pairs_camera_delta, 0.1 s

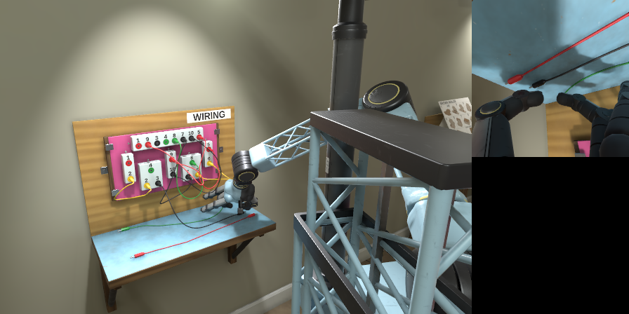R -2 201 1275, -11 61 79, -99 -9 -7, 21, tips 0 -24 157, 30 125 157, 0 21 160, -30 122 160. Base. Camera 1342, -1 -96 -29

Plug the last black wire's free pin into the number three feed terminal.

position x=+1 y=+0 z=+1 rotation rx=+0.0 ry=+1.0 rz=+0.2 grip=+1 thumb thumb_x=+0 thumb_y=+0 thumb_z=+1 index index_x=+0 index_y=+0 index_z=-1 middle middle_x=+0 middle_y=+0 middle_z=+0 ring ring_x=+0 ring_y=+4 ring_z=-4 | base forward=+0 left=+0 turn_left=+0.0
